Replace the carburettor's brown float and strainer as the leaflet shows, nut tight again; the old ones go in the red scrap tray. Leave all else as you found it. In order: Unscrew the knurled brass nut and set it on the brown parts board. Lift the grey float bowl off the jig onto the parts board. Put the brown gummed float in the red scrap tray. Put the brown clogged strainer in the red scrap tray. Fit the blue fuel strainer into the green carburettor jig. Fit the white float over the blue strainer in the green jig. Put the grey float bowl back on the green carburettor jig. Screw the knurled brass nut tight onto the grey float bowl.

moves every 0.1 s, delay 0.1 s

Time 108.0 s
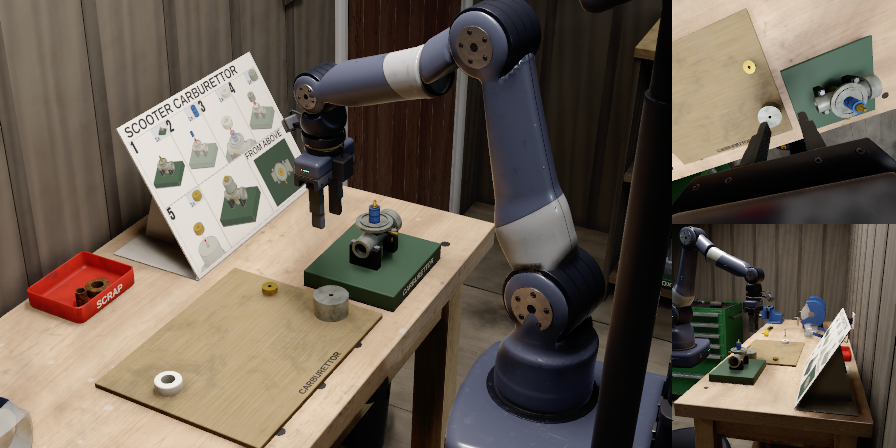C530 R491715625502600503550496587044e549617579

R461516457499490501503
R461518457498490501500
R462518458498491501503
R461518458499490501500
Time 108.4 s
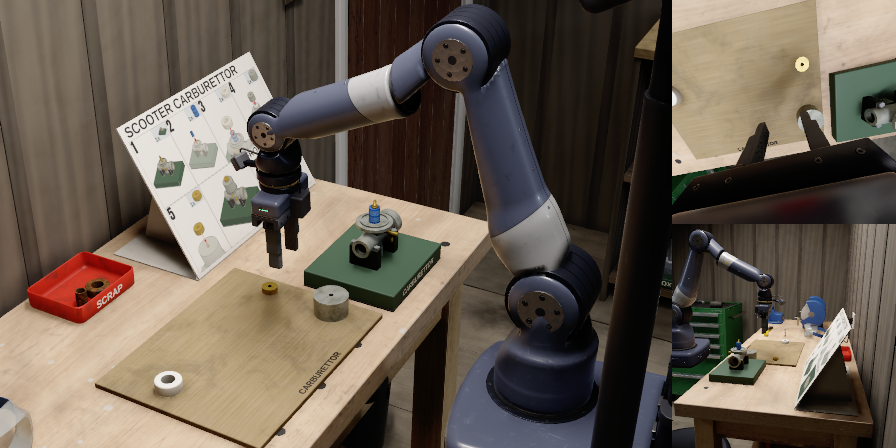C530 R474722607502600502537498593050e539620575

R460518458499490501503
R461518458499490501500
R461517458499490501503
R461516458499491501500
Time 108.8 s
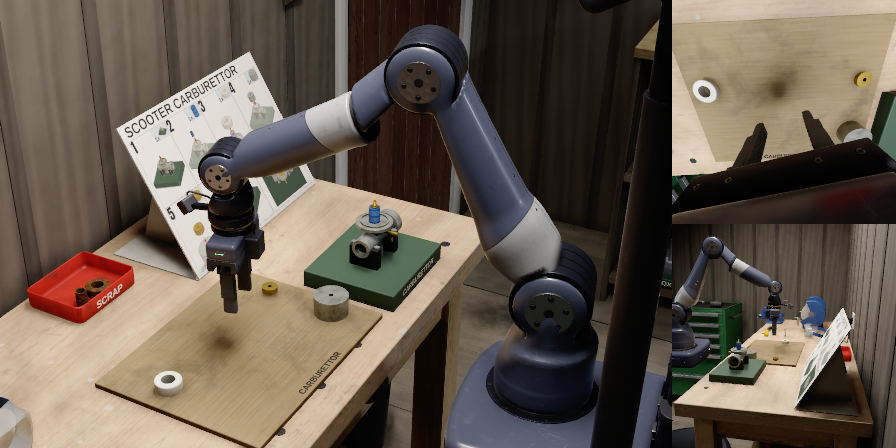C530 R456730588501600501522499597056e525626571

R462516459499491501503
R465515462499491501500
R470514468499492501500
R476513474499494501500
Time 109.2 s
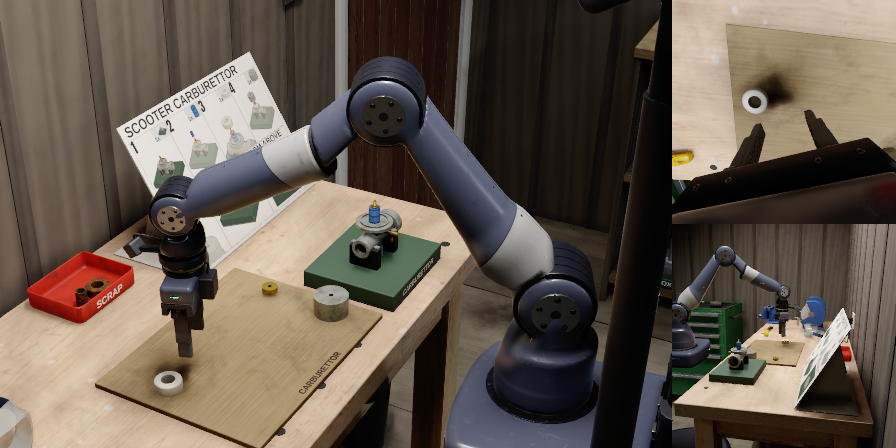C530 R441737571501600500510500600059e513635564

R484511482500496501504
R491509490500497501500
R496506496
R499503499
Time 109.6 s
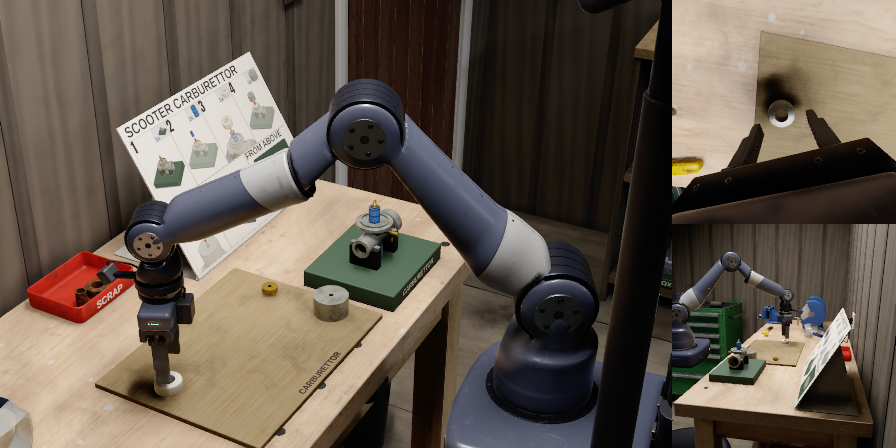C530 R435741566500600500505500600063e509640562

hold
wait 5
R502498501
hold
R502499501
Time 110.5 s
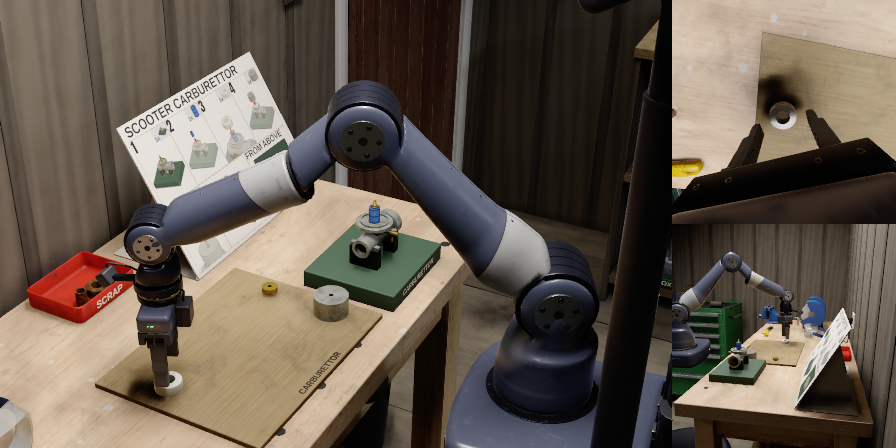C530 R435741566500600500505500600063e509639562

hold
hold
R501506500
R501514499
R501516499
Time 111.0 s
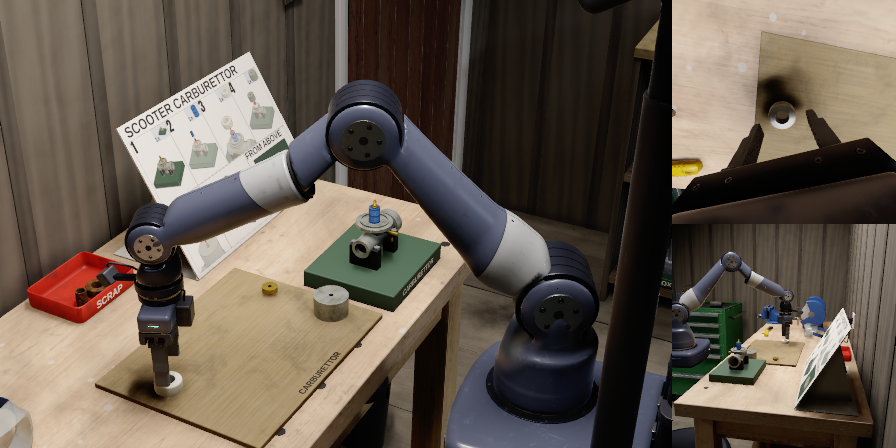C530 R436744566500600500505500600063e507641562

R500511499
R501506500
hold
hold
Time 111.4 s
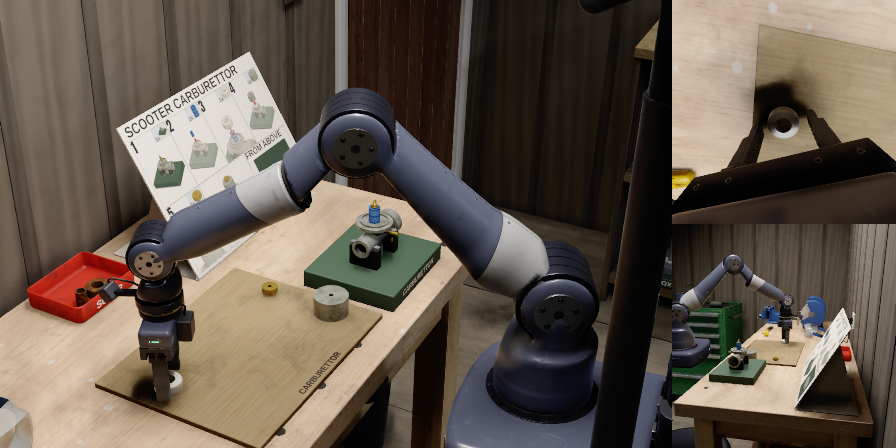C530 R435748566500600500505500600063e506642562

R501499500500500500475
hold
hold
hold
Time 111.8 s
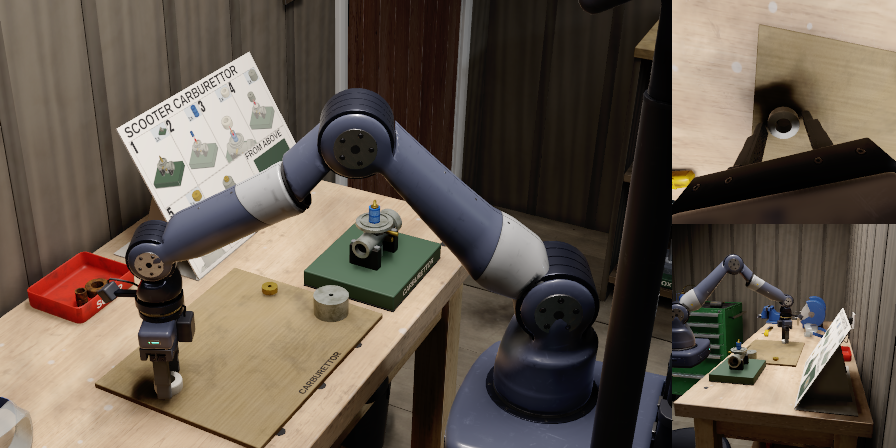C530 R435748566500600500505500600043e506642562

hold
hold
R501499501500500500495
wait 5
R502491500
R504484503
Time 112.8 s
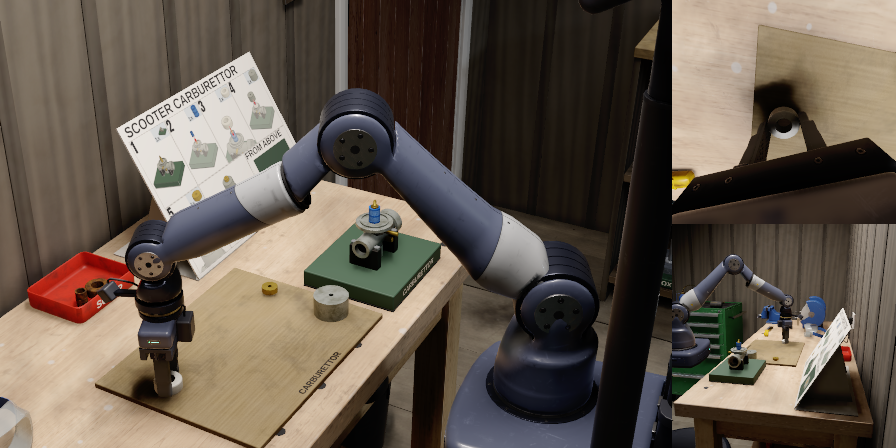C530 R435748566500600500505500600042e507642562

R512480512500503500500
R522481523500506500500
R531480533500507500500
R537480539500509500500
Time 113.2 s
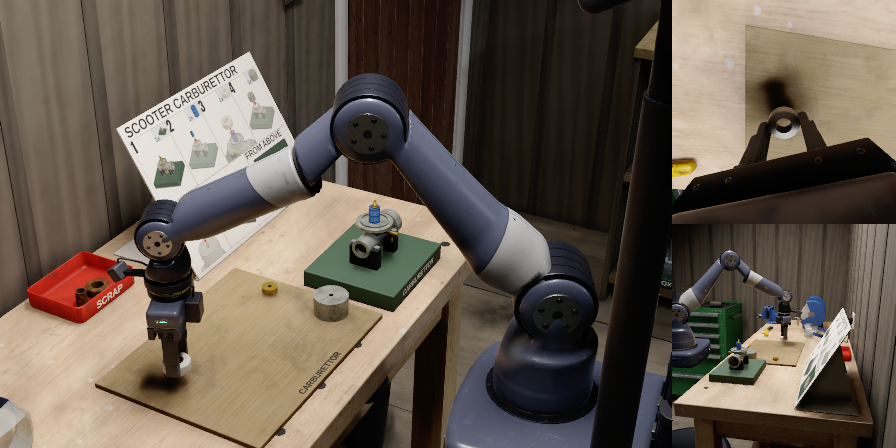C530 R442740572500600500511500599042e515634566

R541481543500510500500
R541482543500510500500
R541481543500510499500
R541480543500510499500
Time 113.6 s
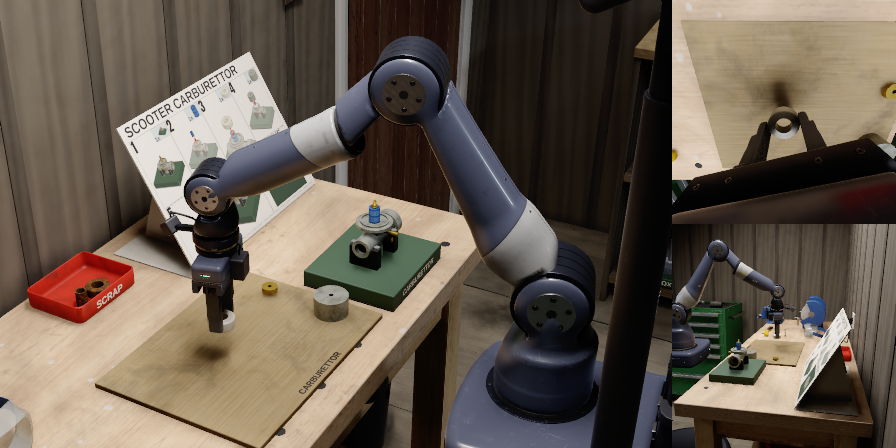C530 R459732591499600500525500597042e529625573

R540481542500510499500
R541481543500510500500
R541480543501510500500
R541480543501510499500
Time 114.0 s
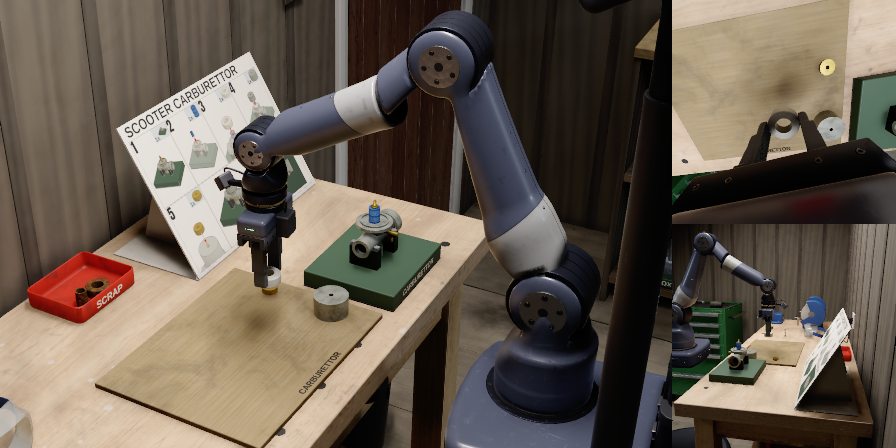C530 R476723609499600499539501592042e542619577

R540482543500510499500
R540482544500510499500
R541484544501510500500
R540486543501510500500
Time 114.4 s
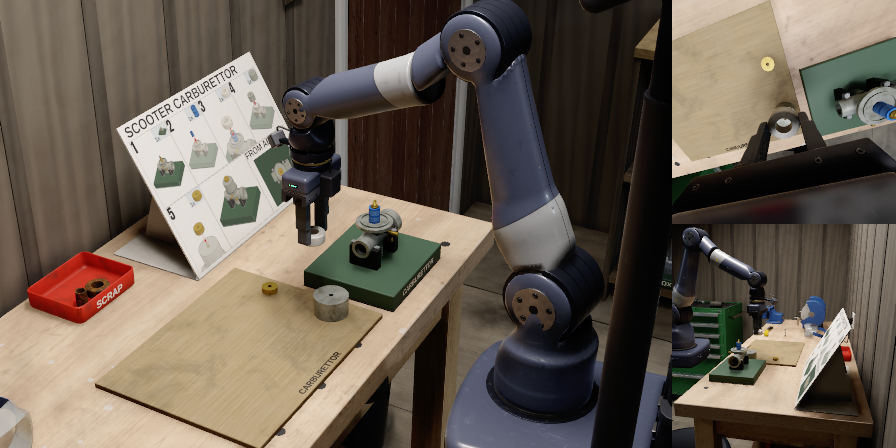C530 R494715628500600499553501585042e552616580

R538488541500509499500
R536491539500508499500
R530495533501507499500
R524498526501506500500
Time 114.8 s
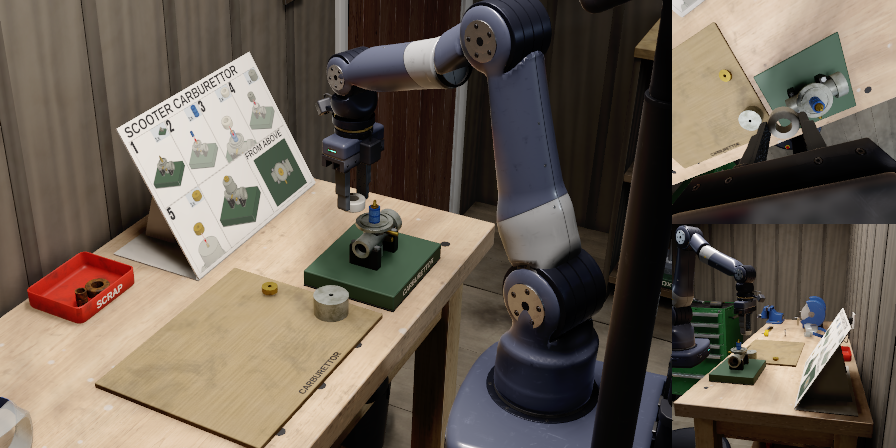C530 R510711645500600499564501577042e556616585

R516502517500504500500
R510504510500502500500
hold
R501500501
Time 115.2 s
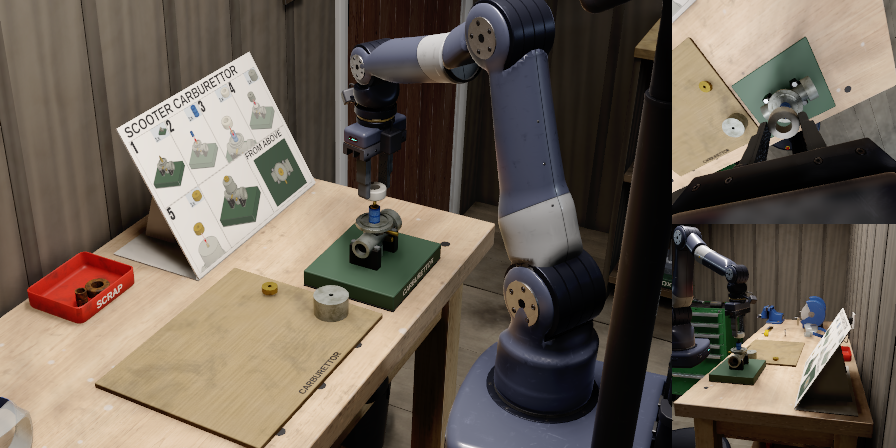C530 R516712652500600500567500574042e557617587

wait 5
R500500499
hold
R500500499
hold
hold
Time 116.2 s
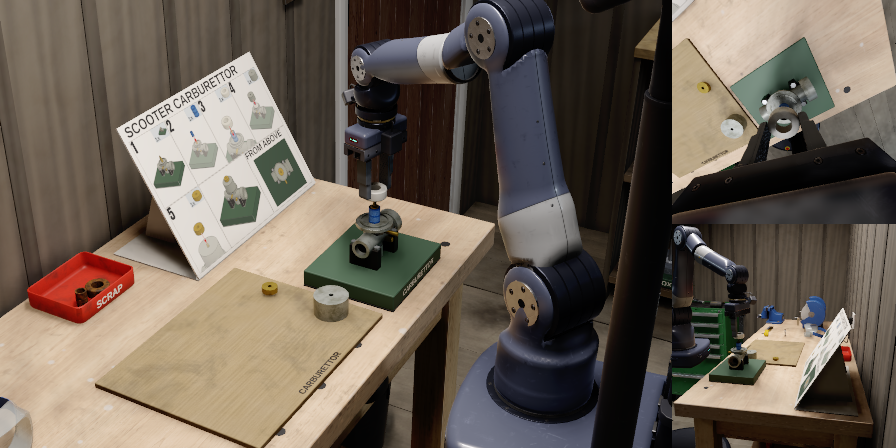C530 R516712652500600500567500574042e557617587

R501503499
R501506499
R501509499
R501511500
R500512500
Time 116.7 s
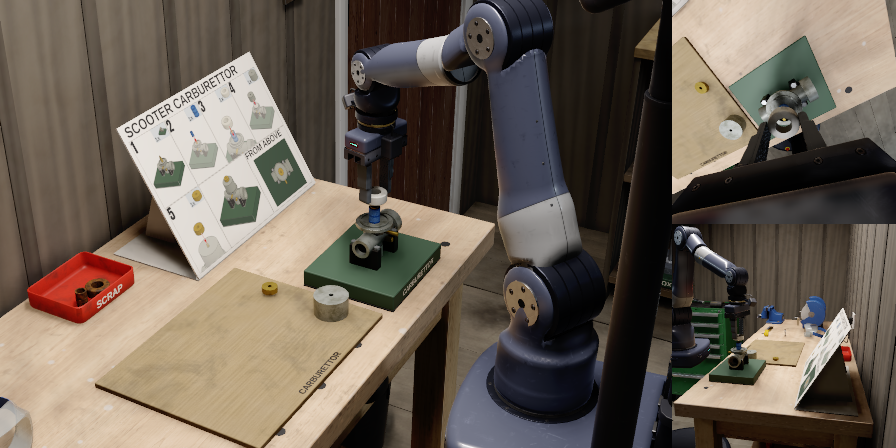C530 R516715651500600500567500574042e556618588

R500512500
R500512500
R501512499
R501511499
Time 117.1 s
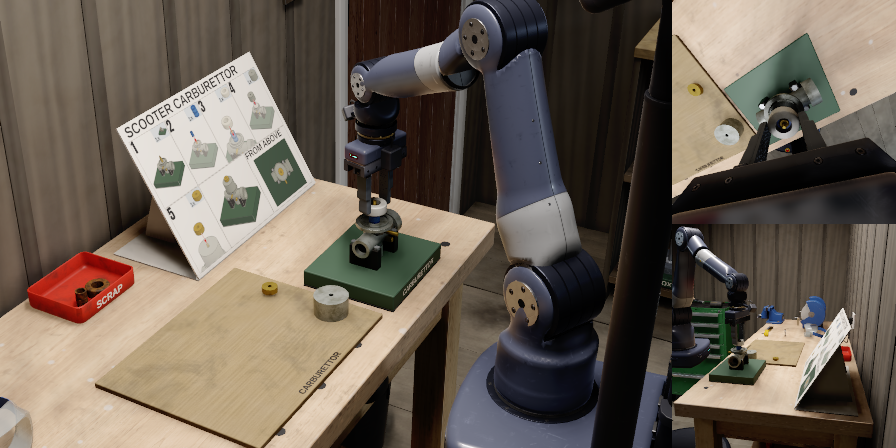C530 R516721651500600500567500574042e555619591

R501509500
R500505500
hold
hold
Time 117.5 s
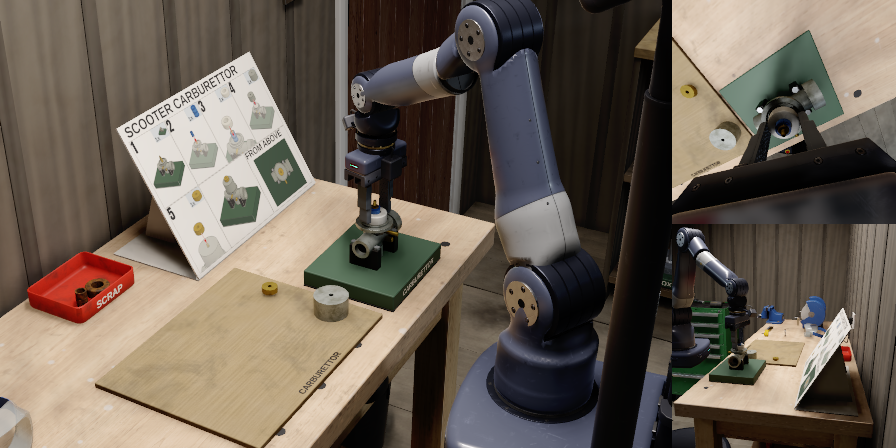C530 R516724651500600500567500574042e554619592

hold
R501500500500500500512
hold
hold
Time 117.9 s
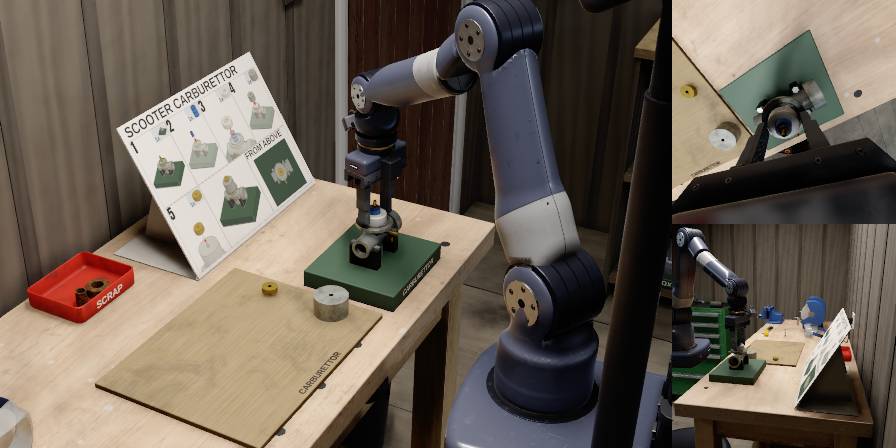C530 R516724651500600500567500574054e554619592

hold
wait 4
R500491500
R500483500
R500476499
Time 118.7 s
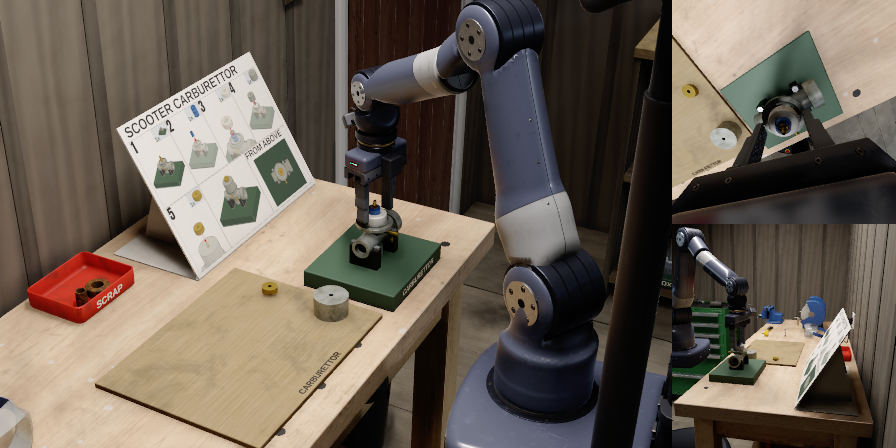C530 R516721651500600500567500574054e555619590

R500474497500500500505
R498479487501500499500
R494488476501500498509
R488499463502499497500
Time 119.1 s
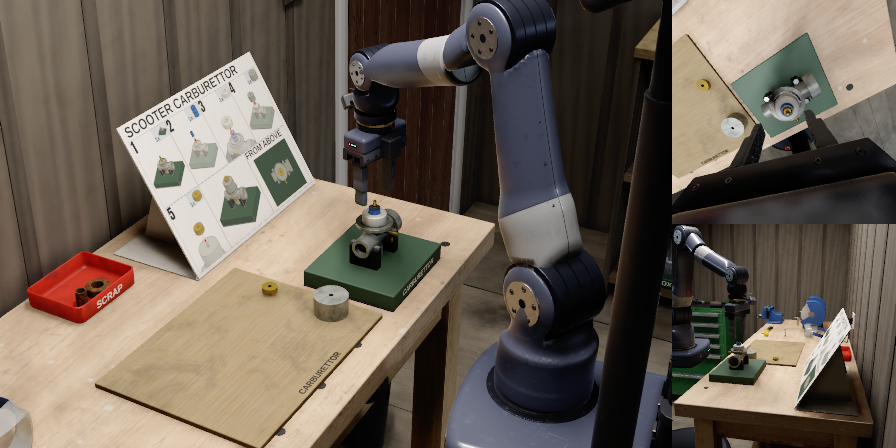C530 R514712646501600501567499574064e558616584

R483509455502498498505
R478521454500497499500
R475530459499495500505
R475534465498495502500
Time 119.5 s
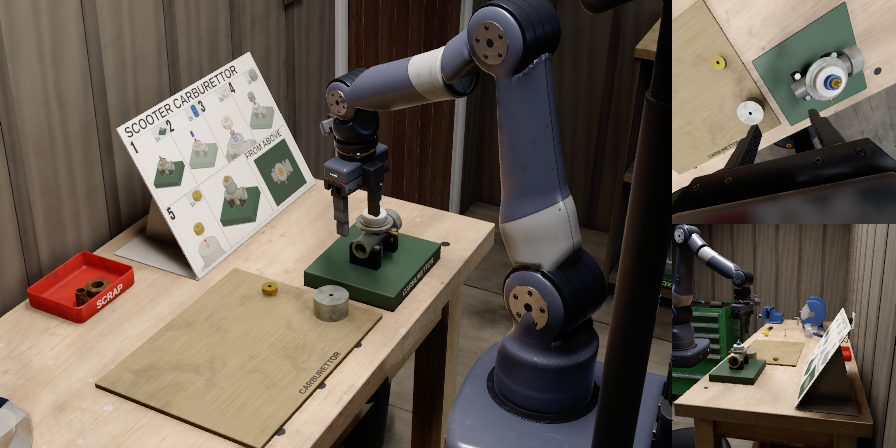C530 R505720627503600502564496577074e555615578

R478534470498495503503
R483531478498496502500
R489526484
R495519491499499501500
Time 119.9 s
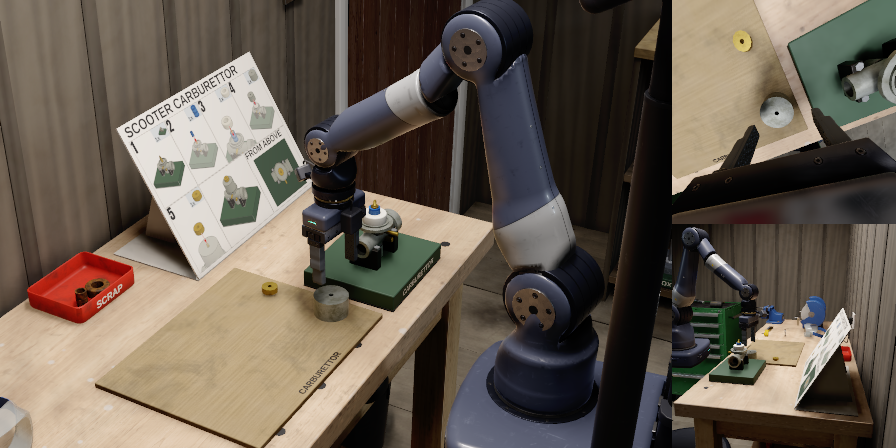C530 R497735616501600500559499580077e547618580

R498512496
R500506499
hold
hold
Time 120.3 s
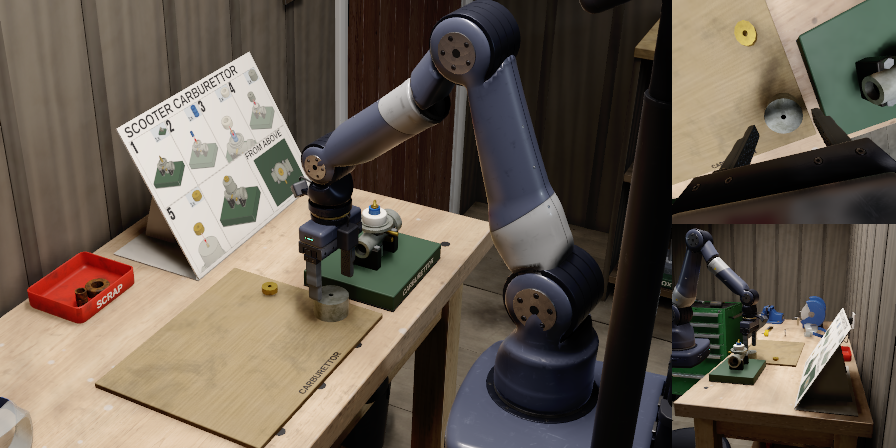C530 R497737616500600500559500581077e545619581

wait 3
R500505500
R500511500
R500516500
R500517500
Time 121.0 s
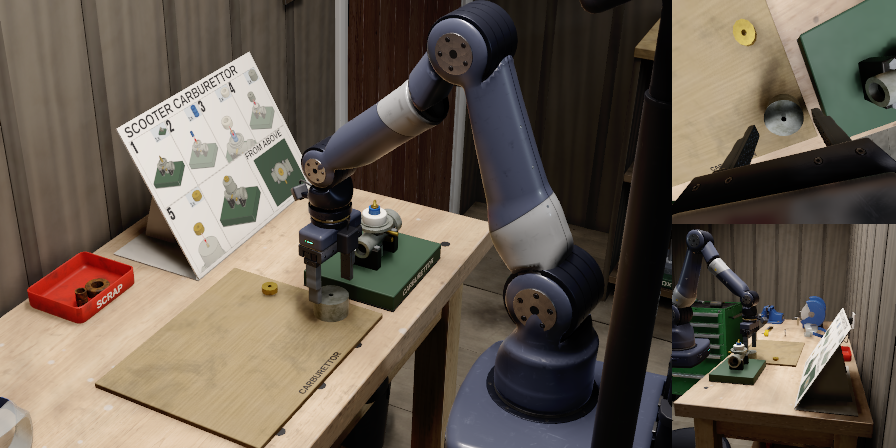C530 R497740616501600500559500581077e542620583

R500513500
R500509500
hold
hold
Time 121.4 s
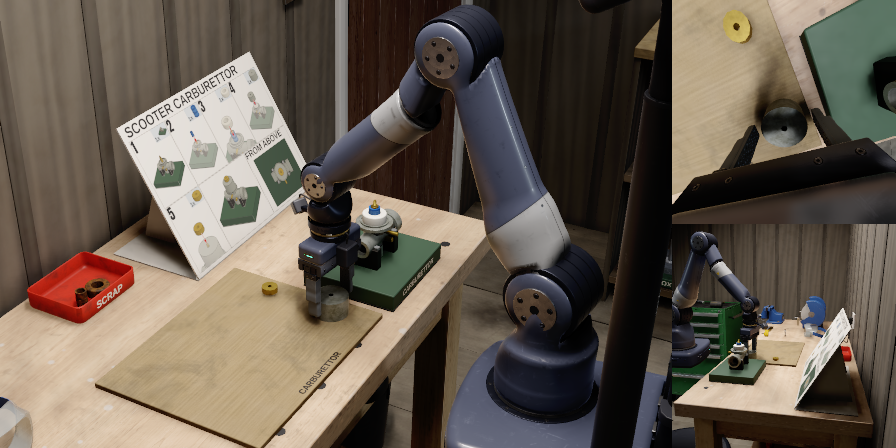C530 R496746616501600500559500581077e540622584

R501500500
R501500500500500501477
hold
R501499500500500500500
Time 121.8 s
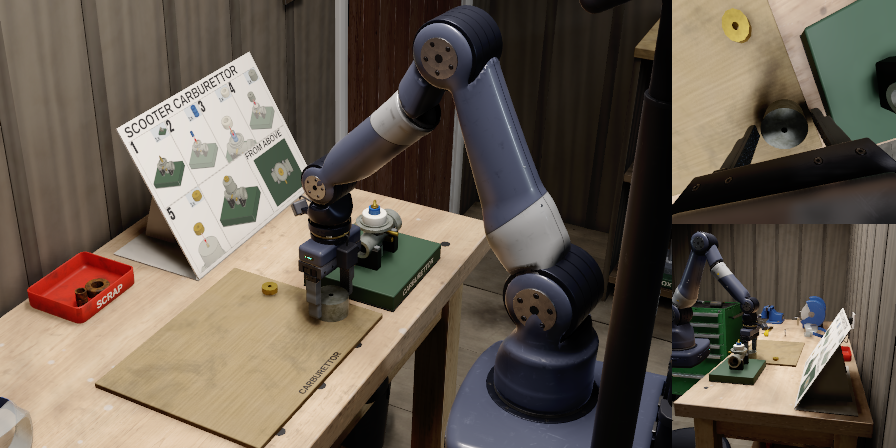C530 R496746616500600500559500581068e540622584

hold
R500500499
hold
R500500500500500500495
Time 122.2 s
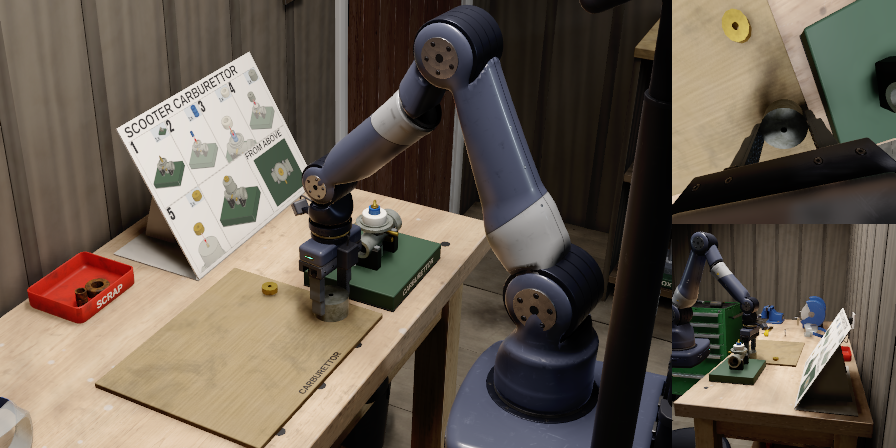C530 R496746616500600500559500581058e540622584

hold
hold
R501500500
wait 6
R502492501
R502483502
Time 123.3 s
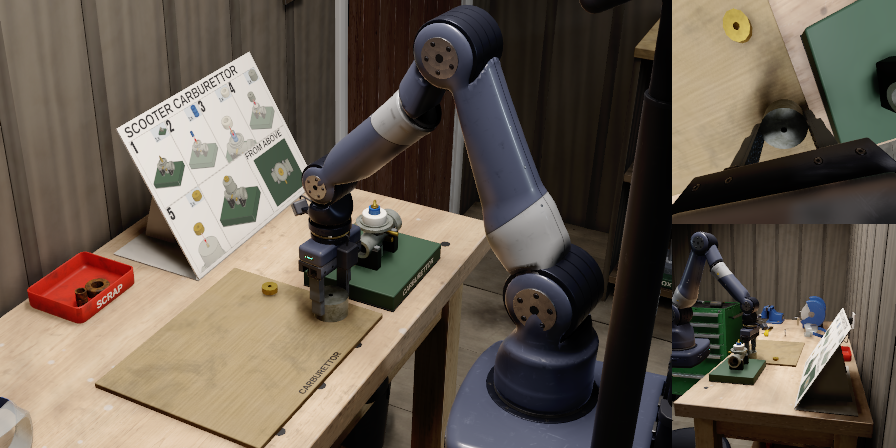C530 R497745616500600500559500581058e541621584

R504473508500502500500
R509466515500505500500
R514459523500509500500
R518455530500511499500
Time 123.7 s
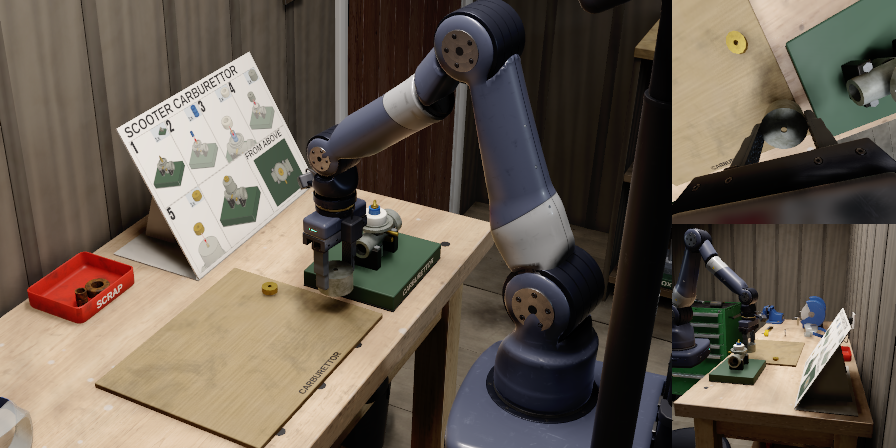C530 R500731622500600500565500576058e549617581

R520454534500512499500
R521455536500512499500
R522463538500512499500
R521473539501511500500
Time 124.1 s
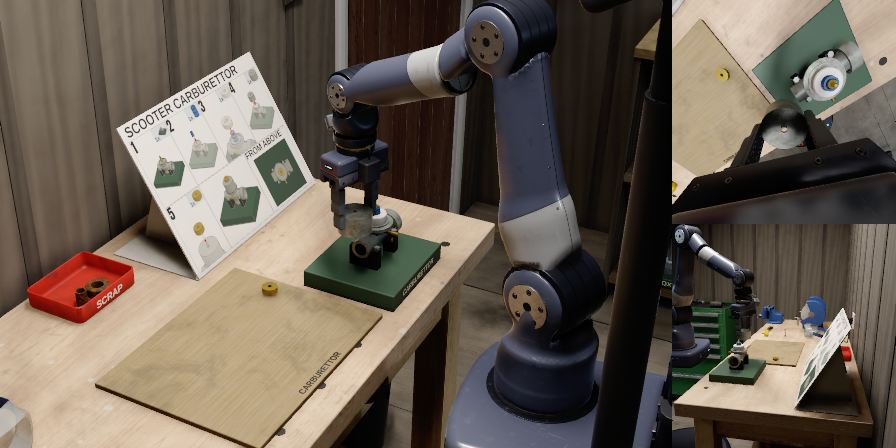C530 R509712638501600499577500563058e557615580

R518486536501509500500
R514495530500507500500
R509503520500504500500
R505506511501502500500
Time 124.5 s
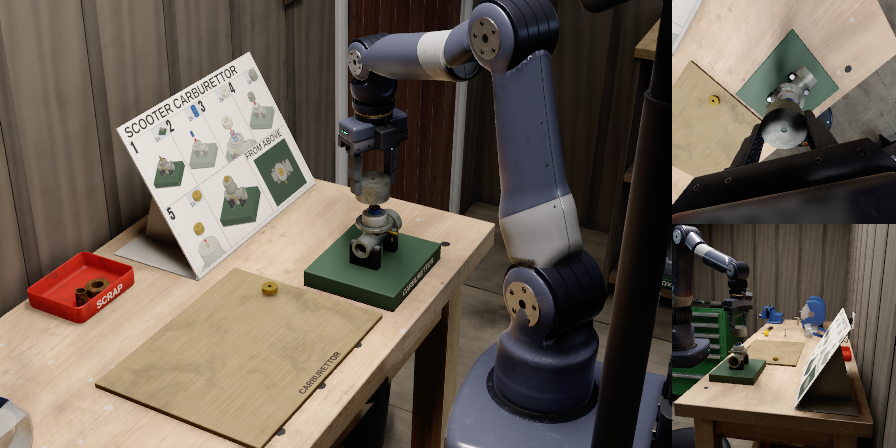C530 R515709651500600499584500555058e557617586

R502504504
hold
hold
R500503499
R501507499
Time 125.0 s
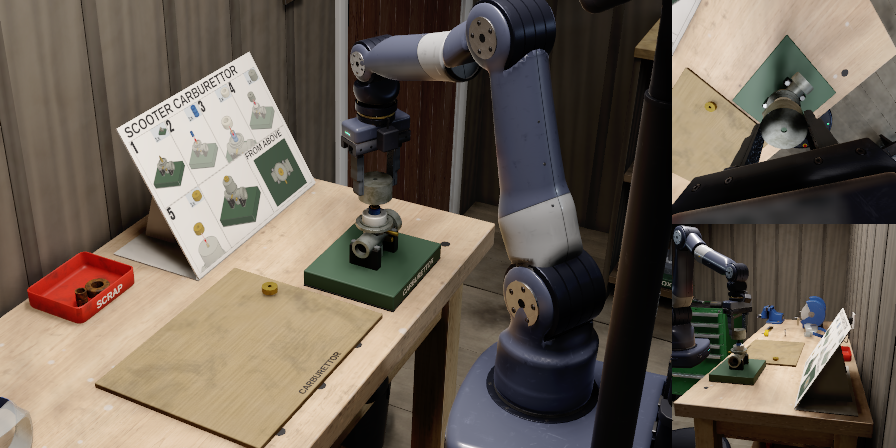C530 R516711652500600500584500554058e557617587

R501511500
R500514500
R500515500
R500514500
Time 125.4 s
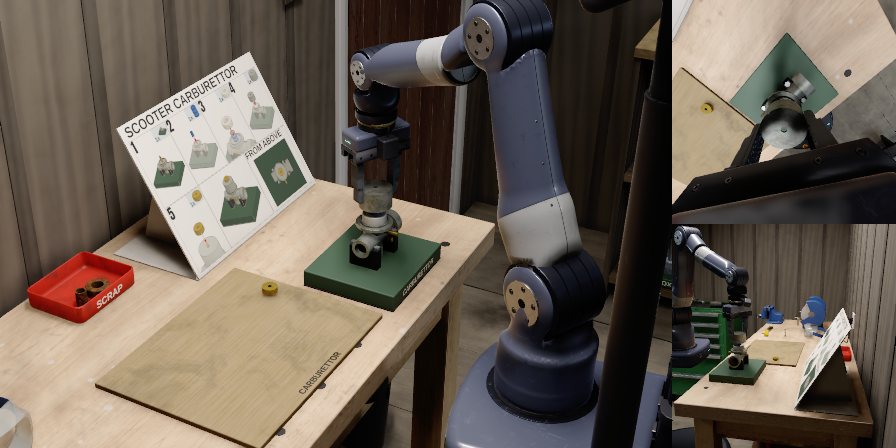C530 R516716652500600500584500554058e556618589

R501512500
R501509499
R500507500
R500506500
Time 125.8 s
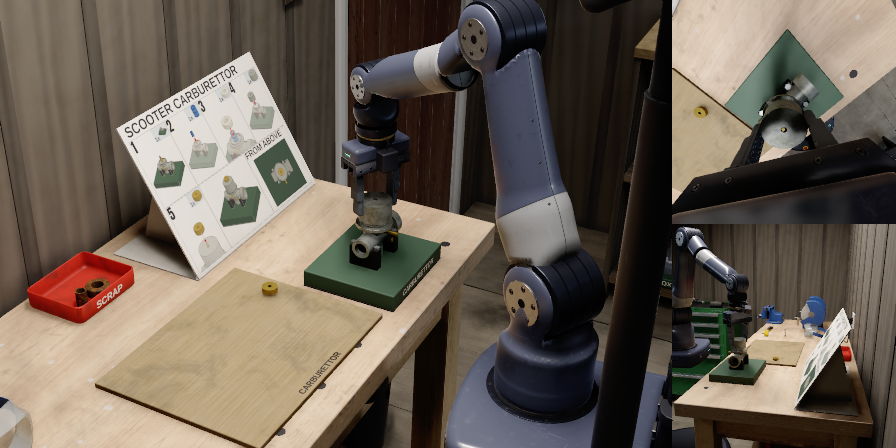C530 R516721652500600500584500554058e555619591

hold
hold
hold
R501500499500500500511
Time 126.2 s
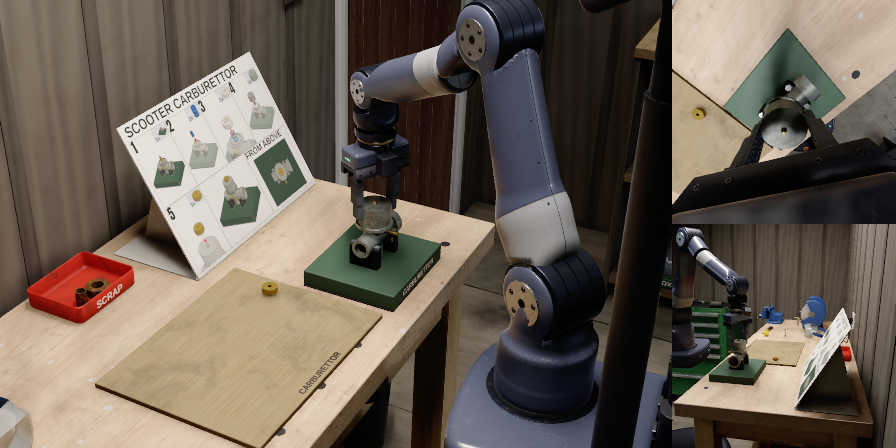C530 R516722652500600500584500554058e554619591

hold
hold
hold
R500495500
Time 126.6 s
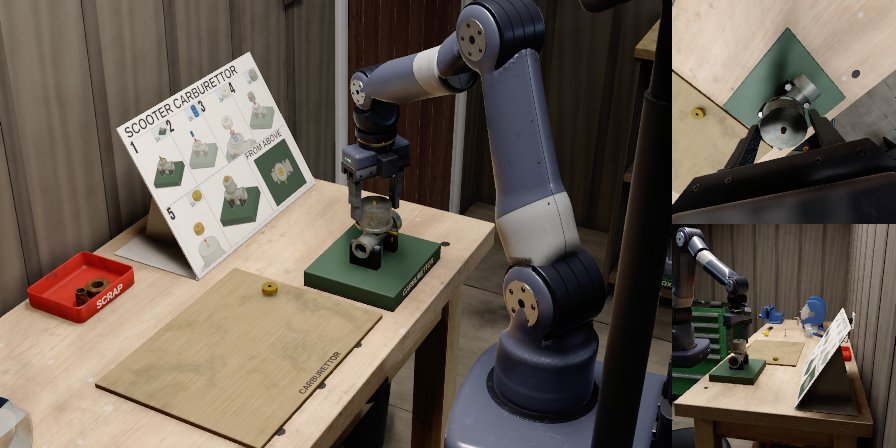C530 R516722652500600500584500554069e555619591

R500488500
R499481499500499500500
R498477499500497500500
R491480497501491500496
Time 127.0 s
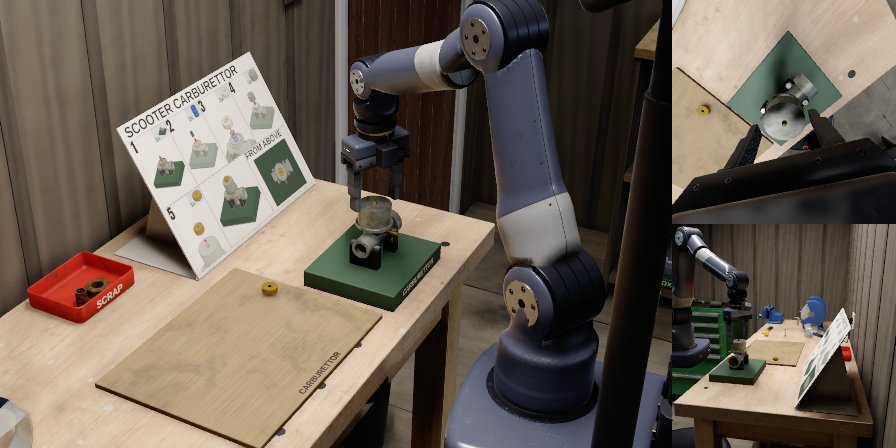C530 R515714651500600501582500557069e556618588

R481488493501481499500
R472497490502472498494
R468505488502466498500
R467511486501463499497
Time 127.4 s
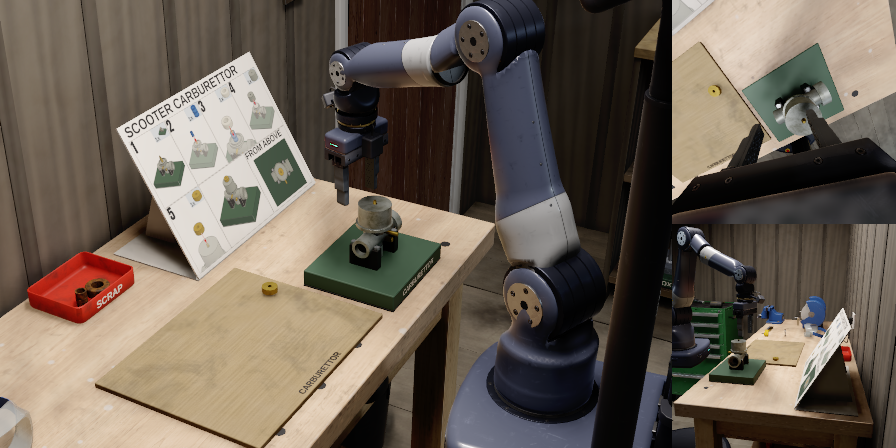C530 R504713648502600503556496583063e552618587

R467516485500461499500
R469520485499462499497
R471523485498462499500
R471526484498461500496
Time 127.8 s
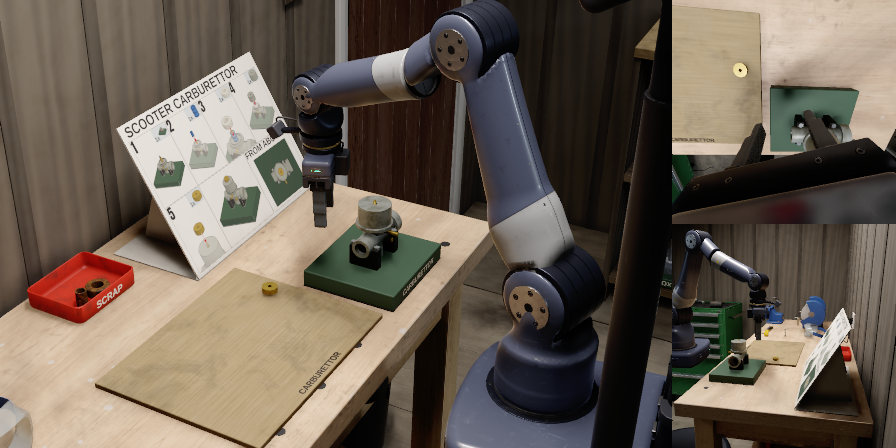C530 R491721641502600503502497600057e543622589

R470528483498462501500
R471527483498464501500
R472525484498466501500
R476523487498471501496
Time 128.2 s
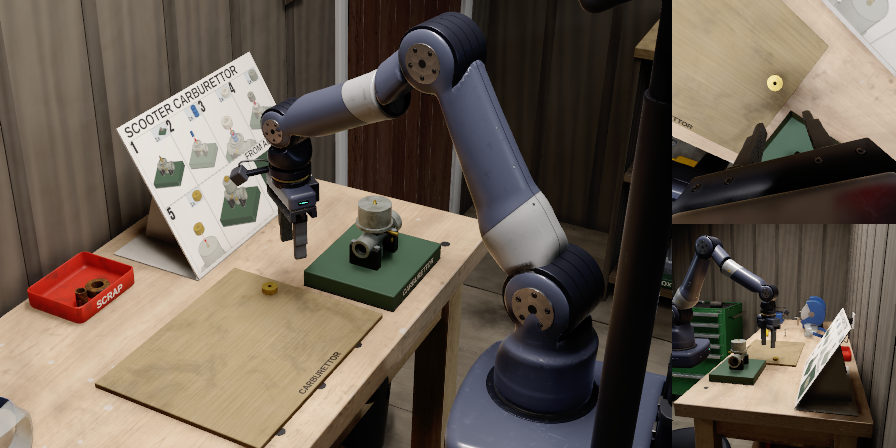C530 R478733634501600501449500586053e533627591

R480521490499477501500
R487517492500485501500
R493513495500492501500
R498508498500497500500
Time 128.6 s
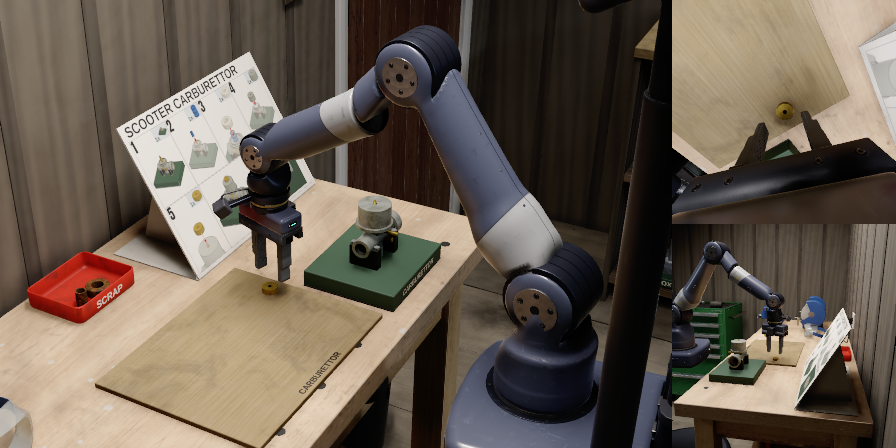C530 R471741631500600500429500571049e527632592

R500503500
hold
hold
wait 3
R500507500
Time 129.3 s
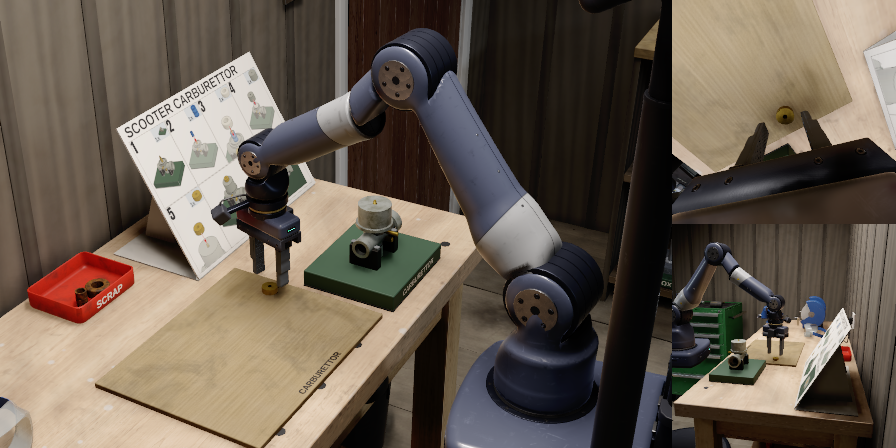C530 R471742631500600500429500570049e526632592

R499514500
R499516500
R500512500
R500506500
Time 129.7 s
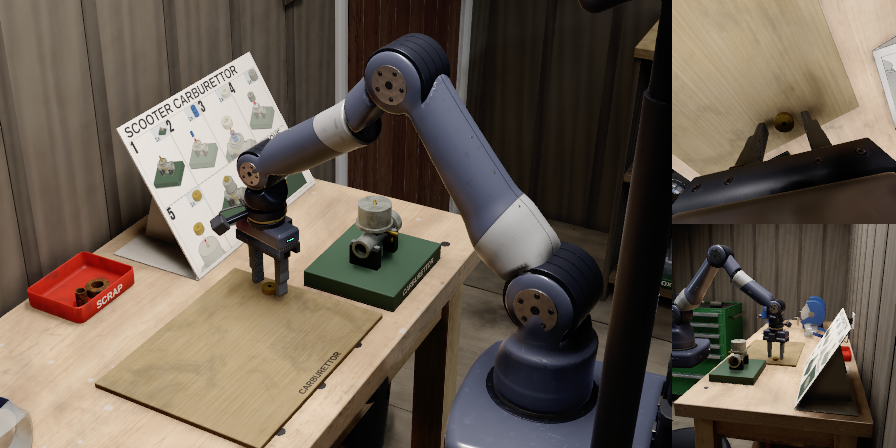C530 R470748631500600500429500570049e524635594

hold
hold
R501499500500500500473
hold
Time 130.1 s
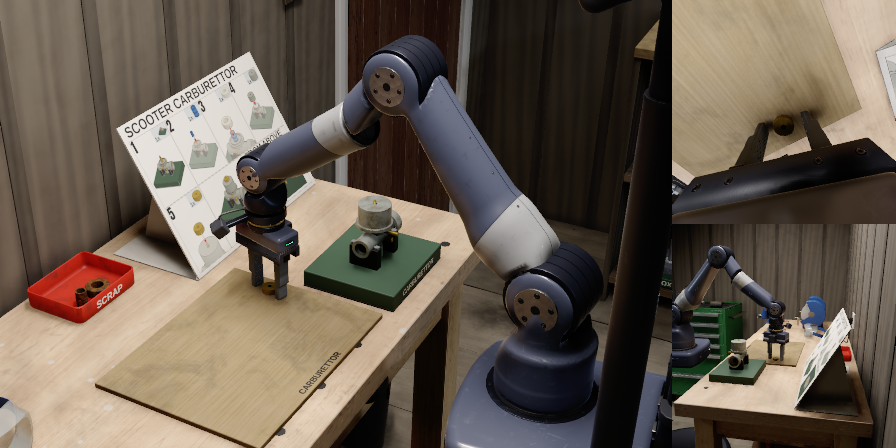C530 R470749631500600500429500570045e523636594

hold
hold
hold
hold
R501500500500500500495
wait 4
R501492500
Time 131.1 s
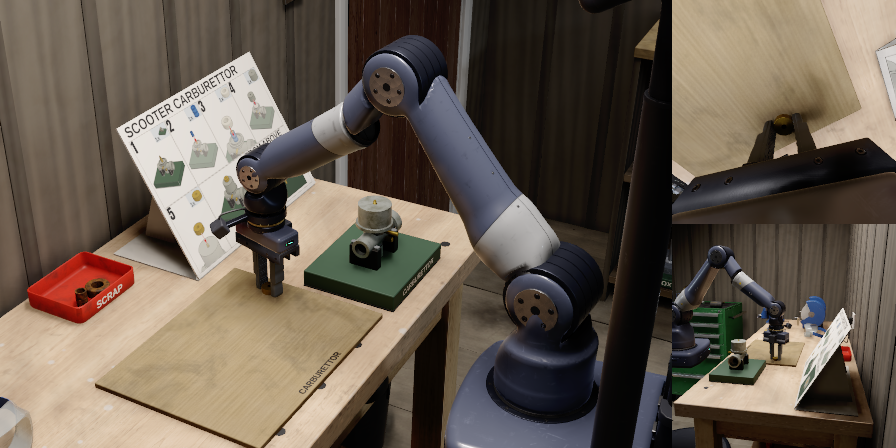C530 R470749631500600500429500570027e523636594

R502484501500499500500
R509477504500495501500
R517472507500490500500
R527466512500483500500
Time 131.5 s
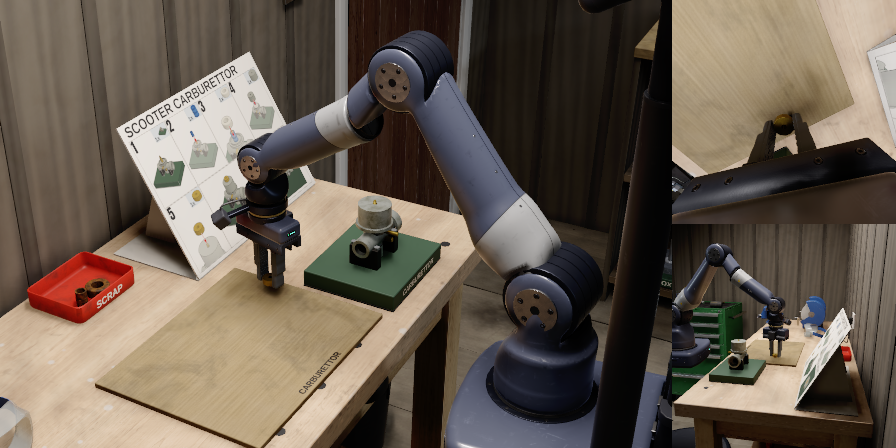C530 R472742632500600500425500566027e529631592

R534463516500476500500
R538461518499472500500
R539461519499470499500
R540463519500469499500
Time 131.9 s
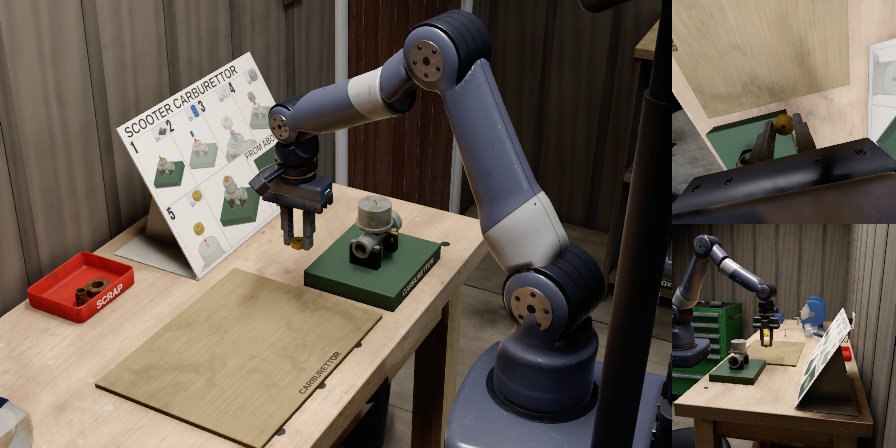C530 R487726639500600500406500535027e542623590

R541465519500468499500
R541473518500470500500
R540481517500474500500
R535491514500480500500
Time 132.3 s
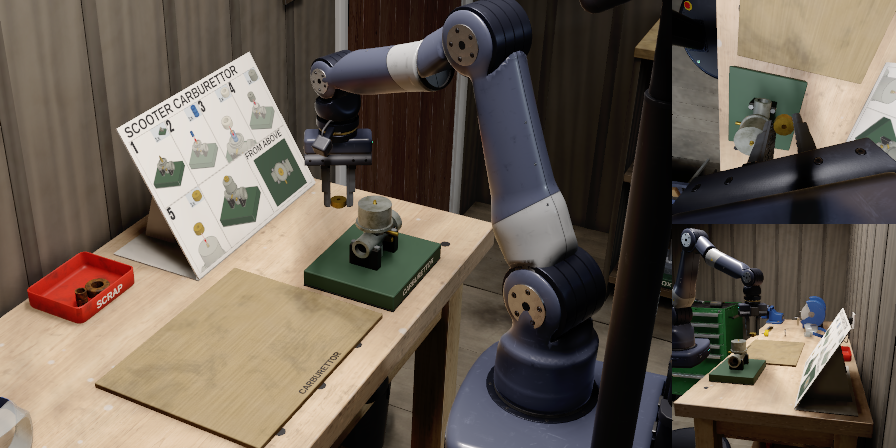C530 R504713647500600500400500490027e553618587

R528497511500484500500
R518502507500490500500
R510505503500495500500
R505504501
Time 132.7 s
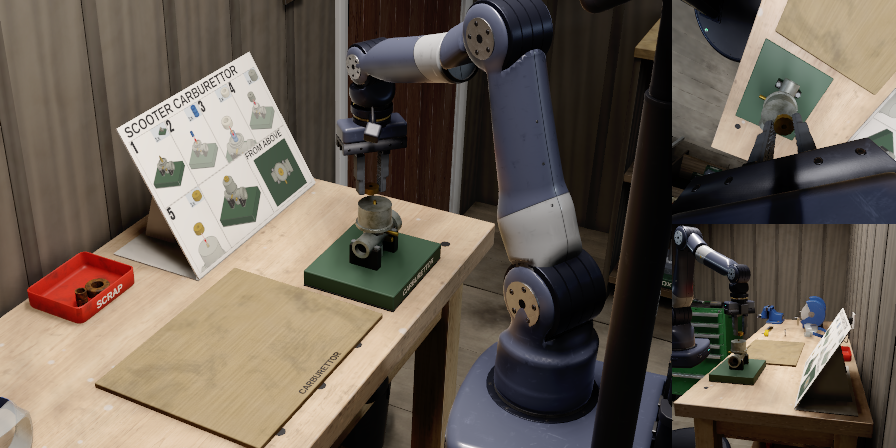C530 R515712652500600500405500470027e557617588

hold
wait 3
R500500500
hold
R501503500
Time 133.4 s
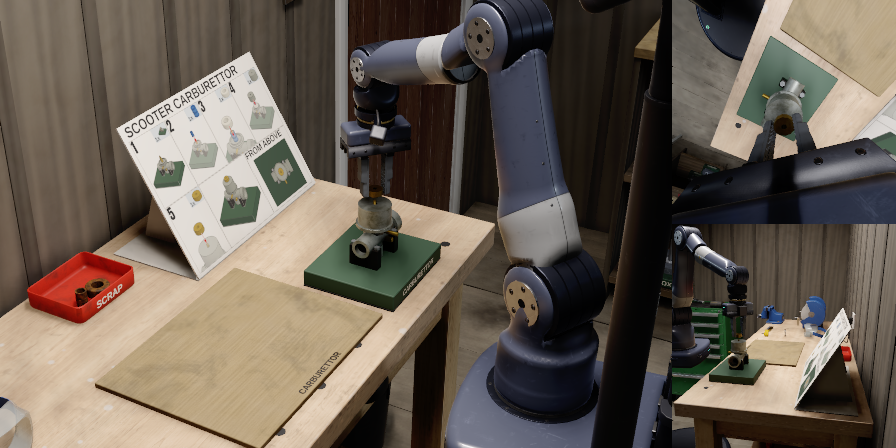C530 R516713652500600500405500470027e557617588

R501505500
R501506500
R500505500500503500500
R500503499500523500500
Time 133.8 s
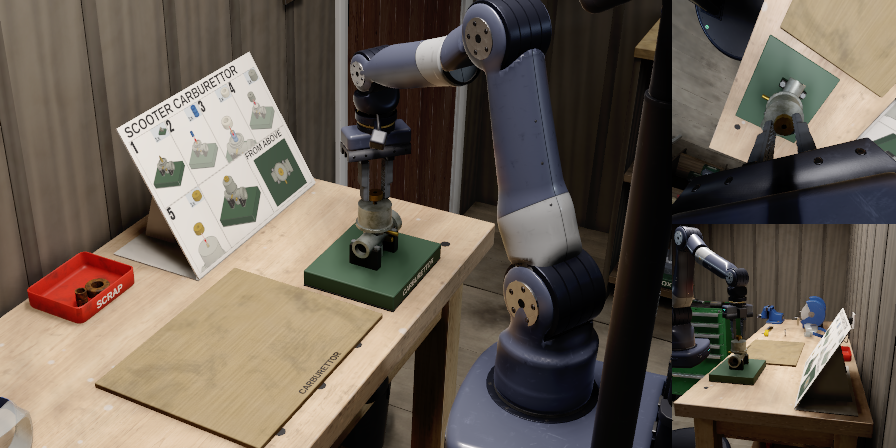C530 R516715652500600500404500472026e556618589

R501501499500543500506
R501500499501553500505
R501500499500554500500
R500500499500555500500
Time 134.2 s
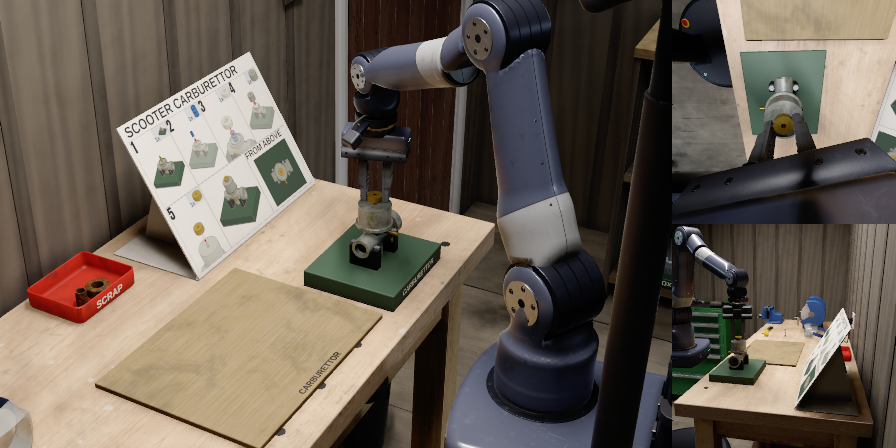C530 R516716652500600500409500542026e556618589

R500500499500555499500
R500500499500555499500
R499500499500555500500
R499500499500555500500
